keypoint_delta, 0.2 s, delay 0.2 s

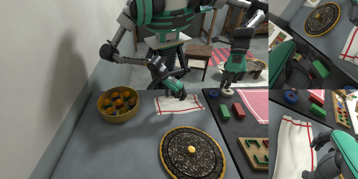R 158 516 528, -1 100 0, 90 1 -43, 56, tips 15 11 125, 24 82 125, 7 82 125, -10 41 66, -22 39 59. L 383 434 508, 0 100 1, 47 0 88, 40, tips 15 -19 125, 24 -74 126, 7 -75 125, -10 -40 66, -21 -39 60. Base. Camera 586, -8 64 76, 99 12 0

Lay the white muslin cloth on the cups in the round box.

R515503484500500480503500519t500500500i501500500r500500500l501501500 L500500501t500500500i500499500m500500501r500500500l500500500 B500500500
